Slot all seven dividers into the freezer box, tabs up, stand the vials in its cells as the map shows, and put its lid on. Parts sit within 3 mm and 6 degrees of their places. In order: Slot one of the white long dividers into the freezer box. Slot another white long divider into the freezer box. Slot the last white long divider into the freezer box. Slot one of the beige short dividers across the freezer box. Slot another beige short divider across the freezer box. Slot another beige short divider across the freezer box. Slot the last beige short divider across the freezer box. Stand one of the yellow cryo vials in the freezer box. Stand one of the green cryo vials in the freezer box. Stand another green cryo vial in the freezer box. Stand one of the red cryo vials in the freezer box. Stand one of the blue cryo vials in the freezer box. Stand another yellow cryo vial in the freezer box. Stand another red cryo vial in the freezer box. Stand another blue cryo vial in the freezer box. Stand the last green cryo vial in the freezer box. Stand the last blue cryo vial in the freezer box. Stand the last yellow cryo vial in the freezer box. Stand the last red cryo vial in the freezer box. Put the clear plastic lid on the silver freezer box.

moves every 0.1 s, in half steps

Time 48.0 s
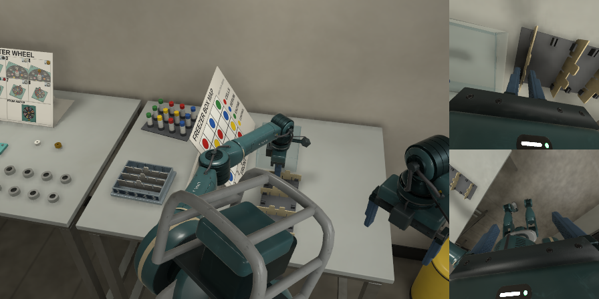C543 R577669372500600500570500428110e605650312 L541772516501600502479502402014e488709462

hold
hold
hold
hold
hold
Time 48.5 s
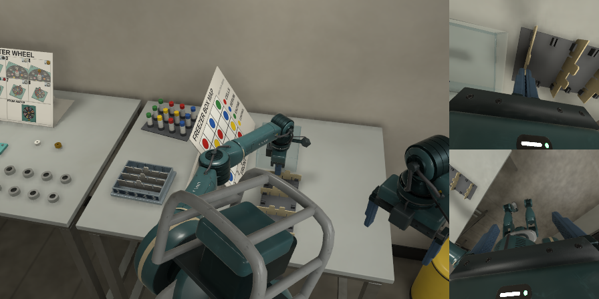C543 R577669372500600500570500428110e605650312 L541772515501600501479502402001e488709462

L501478501
L500456500
L495438490500498500500
L488438475500494500500
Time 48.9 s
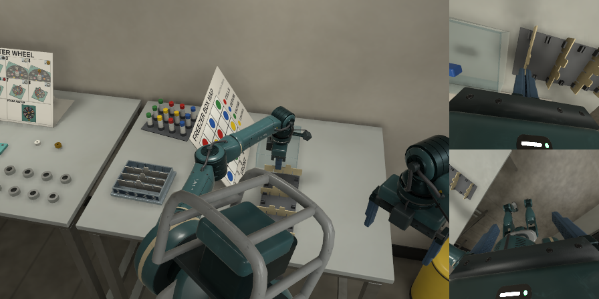C543 R577669372500600500570500428110e605650312 L541762514501600502480502402001e485705463

L477456451500488500500
L466478430500482500500
L457494411499478501500
L455498401499476501500
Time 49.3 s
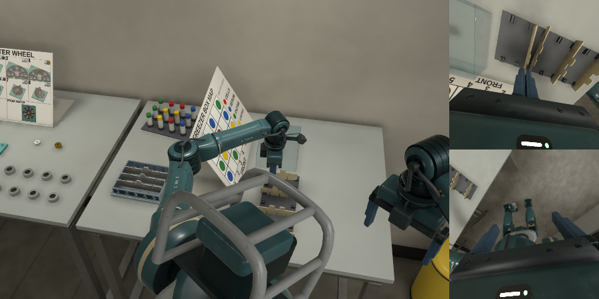C543 R577669372500600500570500428110e605650312 L533757498501600502493502400001e467704466

L451500397499474501500e414498496
L447502399499472501500e418494492
L439502405499472499500e419492487
L428502411499470499500
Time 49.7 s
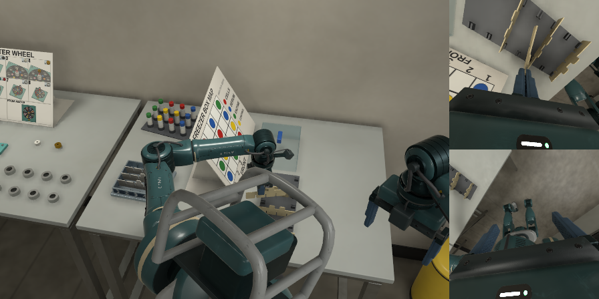C543 R577669372500600500570500428110e605650312 L521757478501600503513502401001e449703464

L415500424497470500500
L406500434497470500500
L399502447499470501500
L394500458499470501500
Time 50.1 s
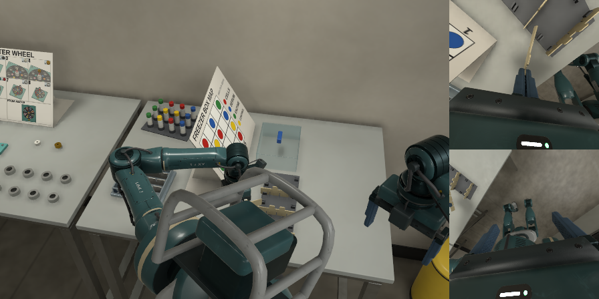C543 R577669372500600500570500428110e605650312 L501757465500600502534502406001e429701457

L391500470497470500500
L395500478497472500500
L406502486499478501500
L425500493500484500500
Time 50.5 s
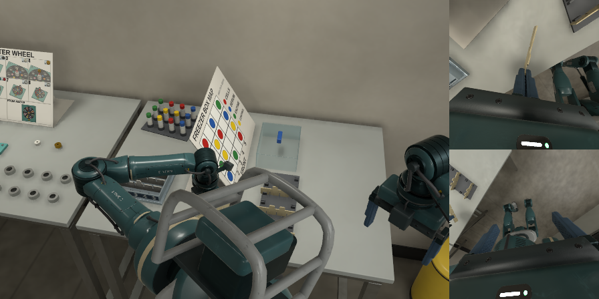C543 R577669372500600500570500428110e605650312 L480757460500600502550501414001e409696442

L432500497500484500500
L426500497499482501500e448490435
L410500503499478501500
L396500509499476499500
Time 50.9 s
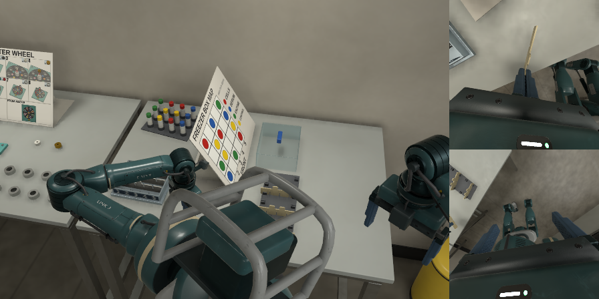C543 R577669372500600500570500429110e606649312 L463757461500600502562501422001e399693428

L390500518500472500500
L391498526500470500500
L395498539500472500500e483494448
L398500550500470500500e490502469
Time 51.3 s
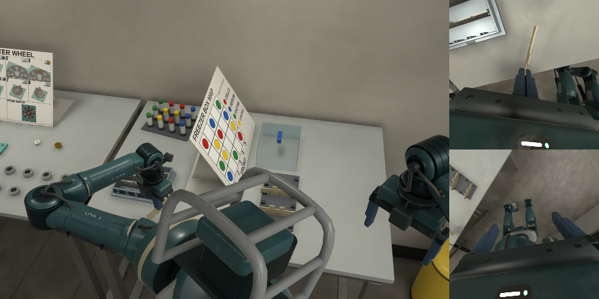C543 R577669372500600500570500428110e606649312 L441757468500600501577501436001e392690412

L407500564500470500500e497504492
L416498575500470500500e505502515
L428498586499472501500e513506539
L438498596501474501500e520510557
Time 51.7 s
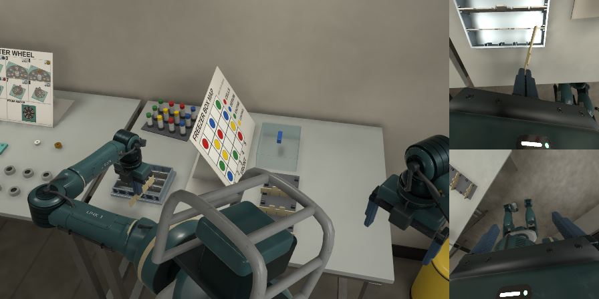C543 R577669372500600501570500429110e605650312 L423756484500600500589500454001e392691414

L444500601501474501500e528510567
L447500601501476501500e534512572
L454500591501478501500e535516565
L460502578501480501500
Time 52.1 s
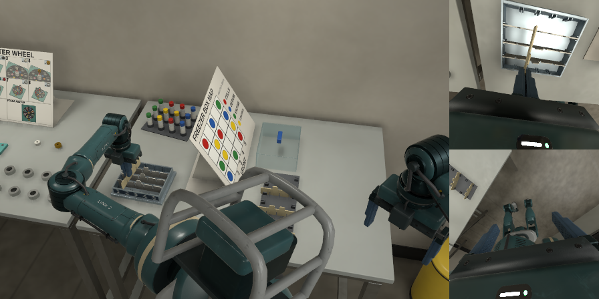C543 R577669372500600501570500429110e605649312 L412756504500600501596500471001e399694428

L472508553501486501500
L487512529501494501500
L496510513501498501500
hold
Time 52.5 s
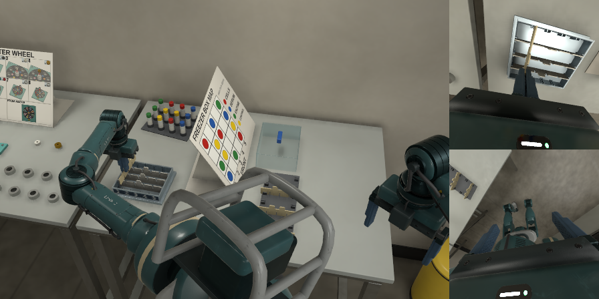C543 R577669372500600500570500428110e605650312 L409758510499600501597501475001e403695435

hold
hold
hold
L500502500
L501506501
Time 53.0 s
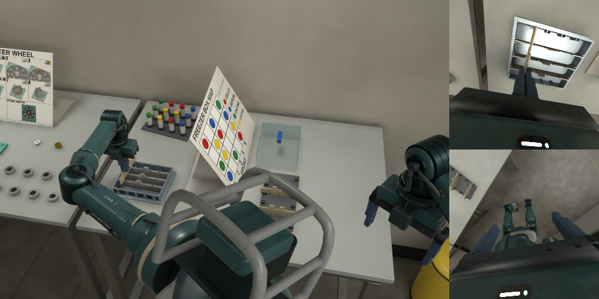C543 R577669372500600500570500428110e605649312 L409759510499600501597501475001e403695435

L501510501501500501500
L500512500
L500512500
L500512500
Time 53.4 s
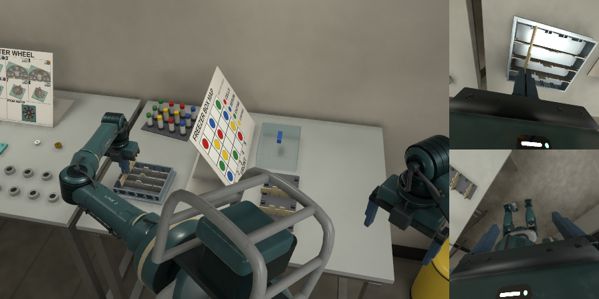C543 R577669372500600500570500428110e605649312 L409761510499600502597502475001e403695435

L500512500
L500510500
L500510500
L500512500
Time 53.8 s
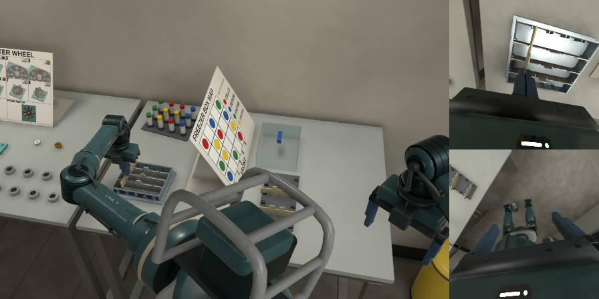C543 R577669372500600500570500428110e605649312 L409764510499600502597502475001e403695435

L500512500
L500512500
L500512500
L500512500
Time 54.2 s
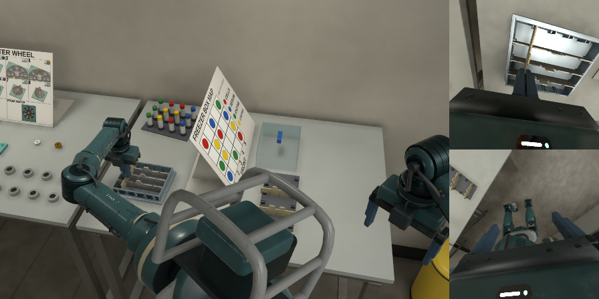C543 R577669372500600500570500428110e605649312 L409766510499600502597502475001e404695435

L500512500
L500510500
L500510500
L500512500
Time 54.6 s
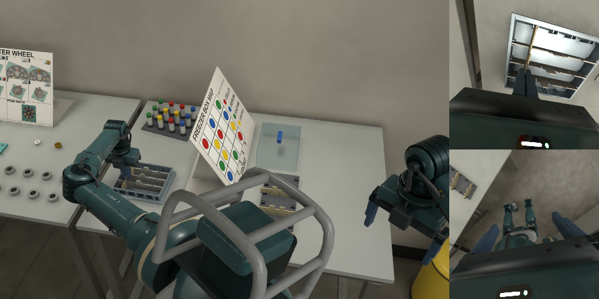C543 R577669372500600500570500428110e605649312 L409769510499600502597502475001e404695436

L500512500
hold
L499502501
hold
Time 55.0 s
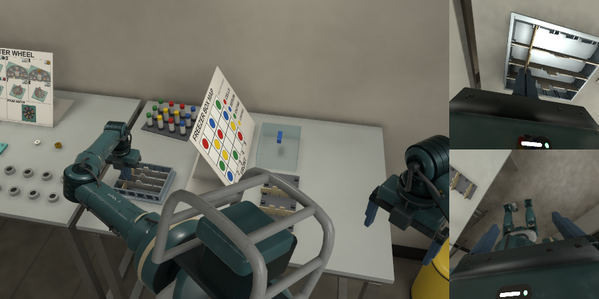C543 R577669372500600500570500428110e605649312 L409770510499600502597501475001e404695436

hold
L500502500500500500514
L500502500500500500511
hold
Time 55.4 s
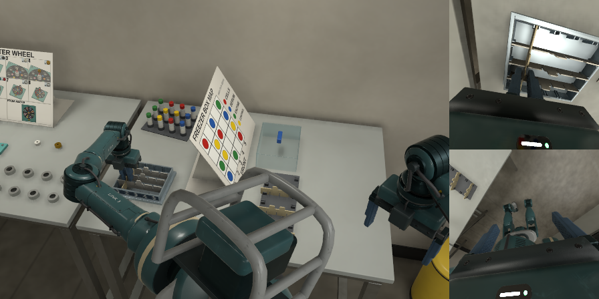C543 R577669372500600500570500428110e605650312 L409770510499600501597501475012e405696436

hold
L500496500
L500480500
L500462497
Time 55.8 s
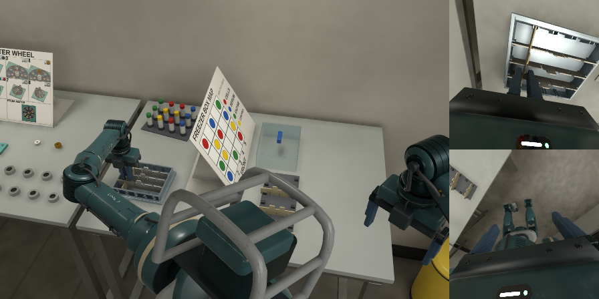C543 R577669372500600500570500428110e605650312 L409767510499600502597502475012e404695436

L500450486500504500500
L496450469500508500504
L492468441500512500500e461490439
L490488414500518500507e453490418
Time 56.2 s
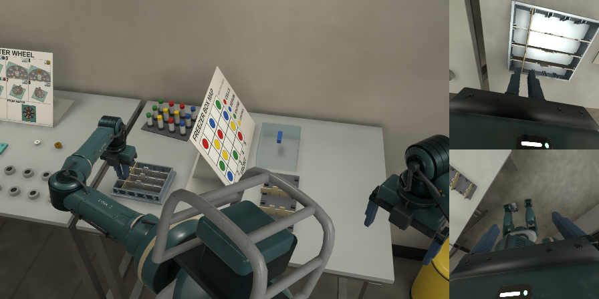C543 R577669372500600500570500428110e605649312 L408759501498600502595502469020e399693428

L494500398499522499500
L503504394499526499500
L532504404499528499500
L564504417499532499503e484492444
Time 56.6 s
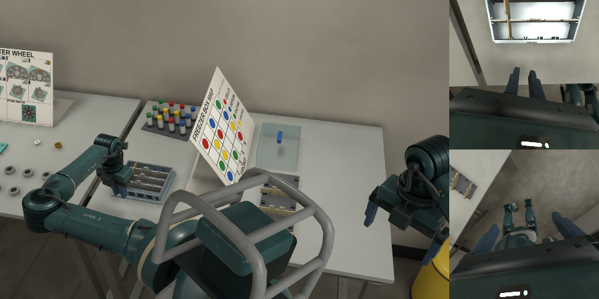C543 R577669371500600500570500428110e605650312 L412759480499600502587502451023e391689409

L588504435499532499500e493496472
L600504448499530499500e500500497
L608504461499530501500e503498517
L611502469500528500500e510502536
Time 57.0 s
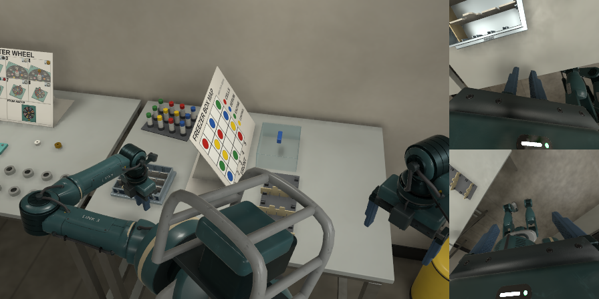C543 R577669372500600500570500428110e605650312 L433760469499600502574502433023e390689407

L612504473499528499500e514506549
L611502478499526499504e522510564
L611502481497526500500e528516575
L607502485500524500497e537516578
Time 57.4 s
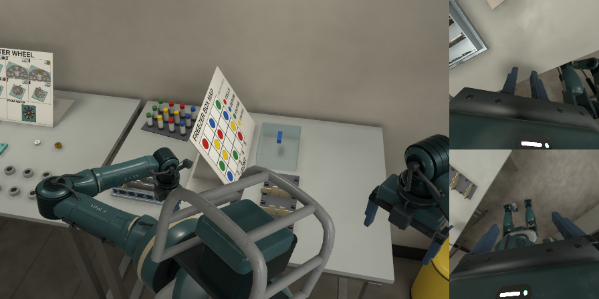C543 R577669372500600500570500429110e606649311 L457760464500600501560501420027e395691420

L589504487500520500500
L572502490500516500500
L566498493500514500500
L575502493499516499500
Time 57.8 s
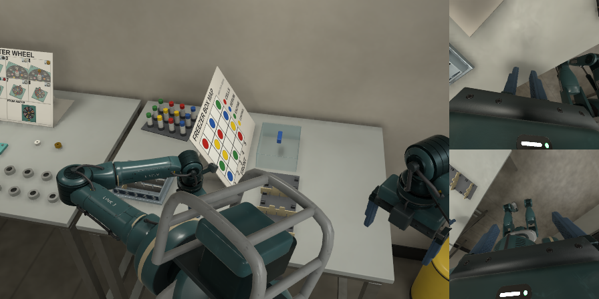C543 R577669371500600500570500429110e605650312 L473761462500600502549502413024e402694433

L593502494499520499500
L607502493500522500500
L614502495500524500500
L615502497501526499500e599522573
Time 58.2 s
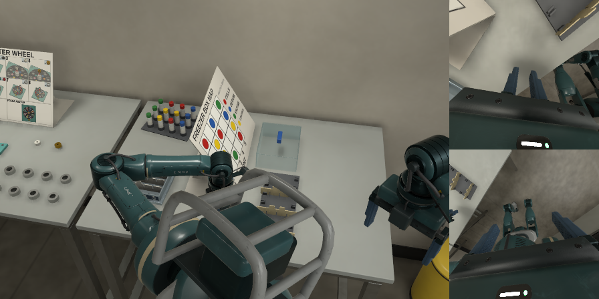C543 R577669372500600500570500429110e605650312 L495761461500600501534501406024e418700450

L613502502501528499500e603514563
L613500507500528500500
L614502516500530500500
L610502526500530500500
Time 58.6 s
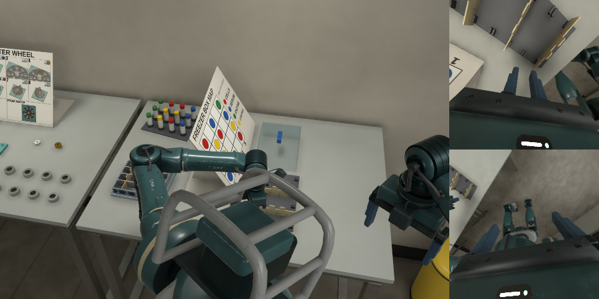C543 R577669372500600500570500428110e605650312 L519762463500600501513501401024e441703462

L598502545500532500500
L583502564500532497500
L555502584500528497500
L529500601501526499500
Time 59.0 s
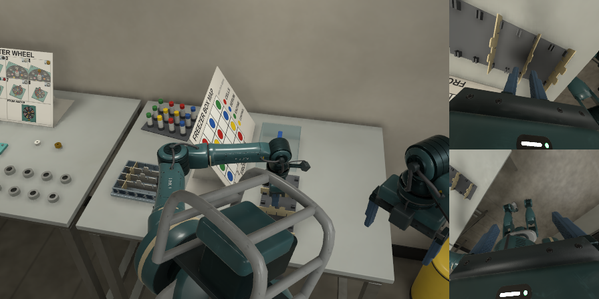C543 R577669372500600500570500428110e605650312 L535762478500600500492500400024e459705465

L513500600501522499500
L506500588501518499500
L504500564500512500500
L501500540500508500500
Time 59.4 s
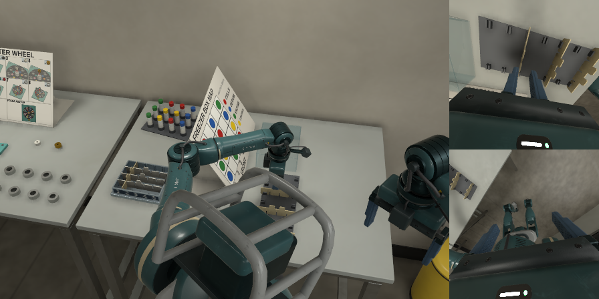C543 R577669372500600500570500428110e605650312 L537762493500600500480500402024e466705465

L498500520501504499500
hold
hold
hold
hold
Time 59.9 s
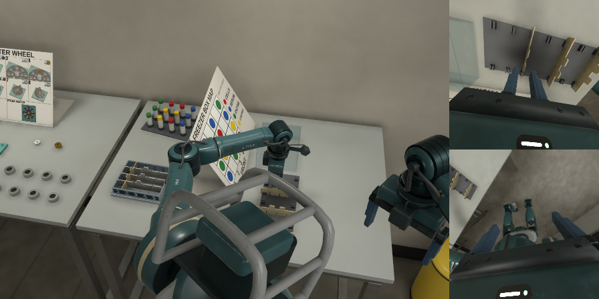C543 R577669372500600500570500428110e605650312 L537762495501600501479501402024e467705465

L500514500
L500528500
L501538499
L500538500
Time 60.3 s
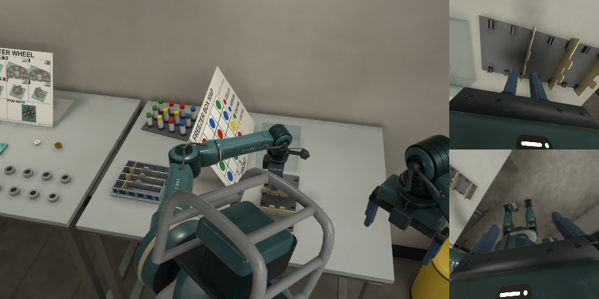C543 R577669372500600500570500428110e605650312 L537767495501600501479501402024e467707465

L500530500501500499500
L500518500
L500508500
hold
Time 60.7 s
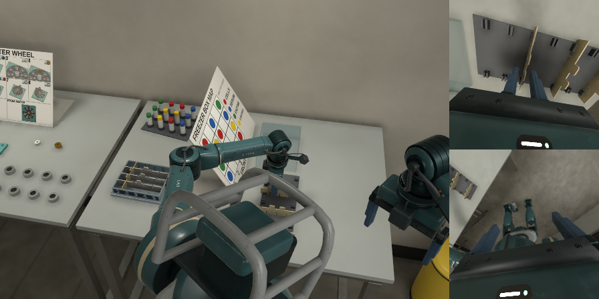C543 R577669372500600500570500428110e605650312 L537772495501600501479502402024e467709465

hold
L500500500500500500476
hold
hold
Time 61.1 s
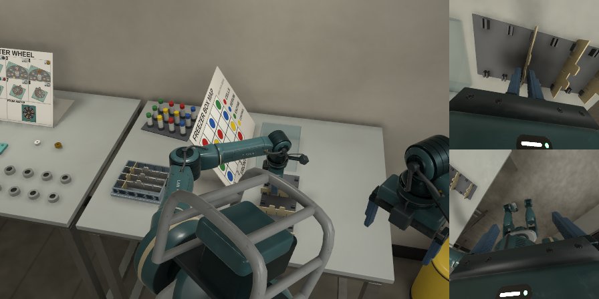C543 R577669372500600500570500428110e605650312 L537772495501600501479502402011e467709465

hold
hold
hold
hold
hold
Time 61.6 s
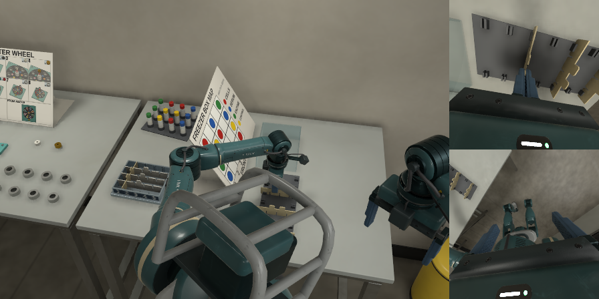C543 R577669372500600500570500428110e605650312 L537772495501600501479502402001e467709465

L500480500
L499458499
L498440490500498500500
L499436475500494500500
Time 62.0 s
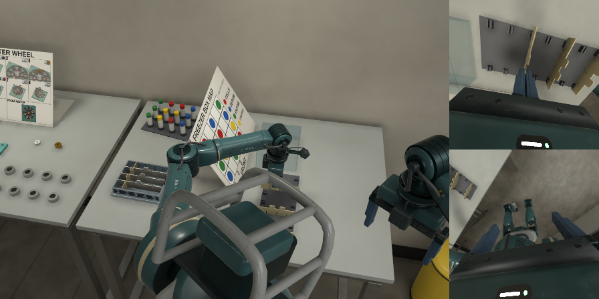C543 R577669372500600500570500428110e605650312 L536763493501600501480502402001e466706465

L495452446500488500500e476474502
L490476420500482500500e465486500
L487494403499478501500
L479498399499474501500
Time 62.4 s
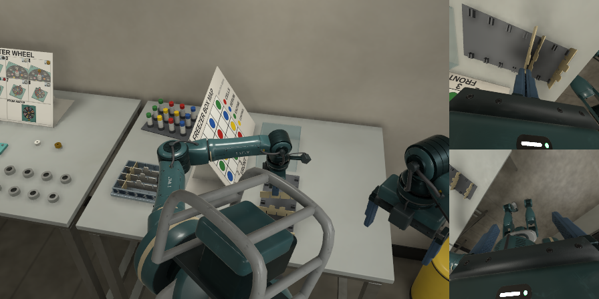C543 R577669372500600500570500429110e605650312 L534757476501600502493502400001e460703465

L456502410499472501500
L428502425500468500500
L406500448500468500500
L395500465499468501500
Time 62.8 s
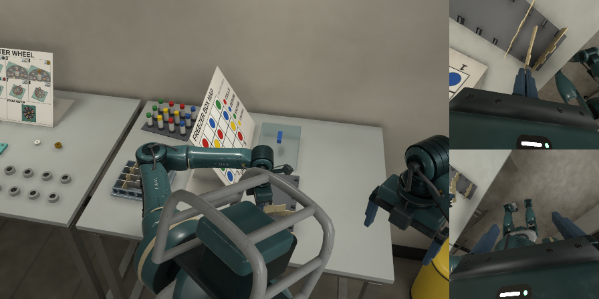C543 R577669372500600500570500428110e605650312 L518757462501600502515502401001e445703463

L390500480497468500500
L388500488497470500500
L387500495499472501500
L388502500500474500500
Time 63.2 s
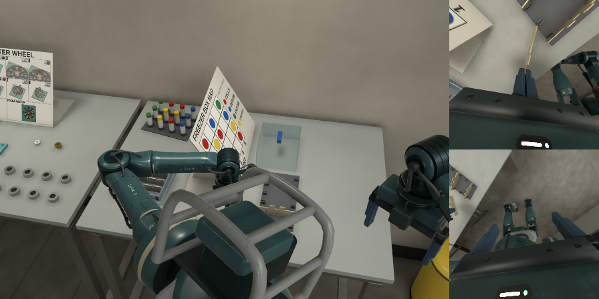C543 R577669372500600500570500428110e605650312 L495757460501600502536501407001e422700453

L391500502500474500500
L397500505499476501500
L414500507499480501500
L431500507500484500500e454490444
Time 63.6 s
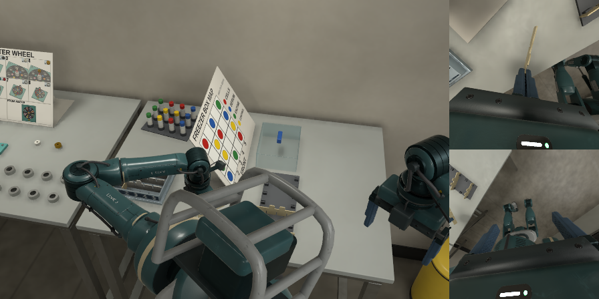C543 R577669372500600500570500428110e605650312 L475757462500600502551501414001e405695437

L434500507500486500500e461492445
L427498508500484500500e463490440
L411498513499480501500e458488431
L397500516500476500500
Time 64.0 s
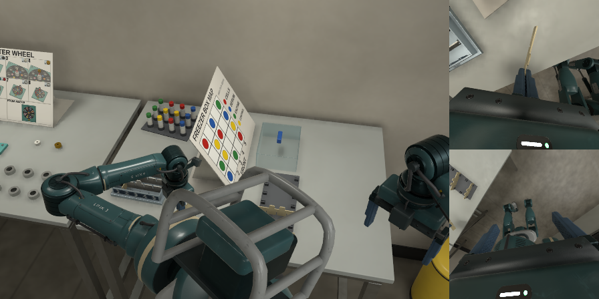C543 R577669372500600500570500429110e605649312 L458757464500600502562501421001e396693424

L392502519500474500500
L390500521500472500500
L393498526500472500500e484496447
L395498533499472501500e489500462
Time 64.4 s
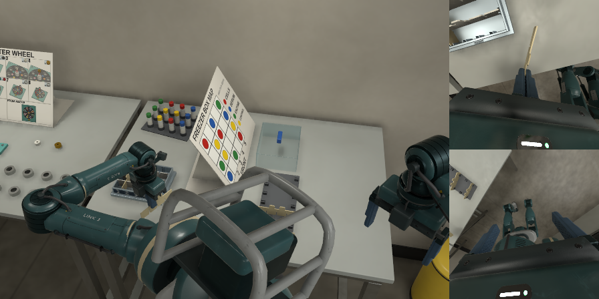C543 R577669372500600500570500428110e606649312 L435757469500600502577501436001e391690409

L398498545499470501500e494504480
L409498554500468500500
L425500572500468500500
L449498587501470501500
